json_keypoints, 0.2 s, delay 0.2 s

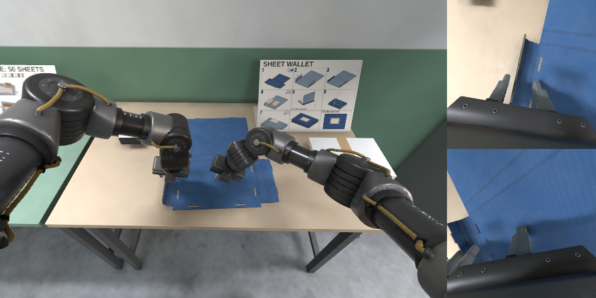R 594 18 837, 26 36 -90, -13 -91 -40, 0. L 581 189 866, 33 27 -91, 4 -96 -27, 48. Base. Head 0 48. Camera 127 -1 1509, 67 0 -74, 0 -100 0
{"right": {"points": [562.8, -25.1, 944.0, 595.6, 27.0, 840.5, 593.0, 8.8, 832.5]}, "left": {"points": [541.7, 156.8, 974.2, 582.6, 156.5, 856.4, 579.9, 221.6, 874.8]}, "base": [0.0, 0.0, 0.000], "head": [-0.001, 0.839]}

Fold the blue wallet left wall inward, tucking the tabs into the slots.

{"right": {"points": [562.7, -22.7, 935.2, 594.9, 29.2, 831.4, 592.2, 10.8, 823.3]}, "left": {"points": [541.2, 191.2, 952.6, 583.0, 154.2, 841.1, 580.1, 221.7, 838.2]}, "base": [-0.2, 0.0, 0.000]}
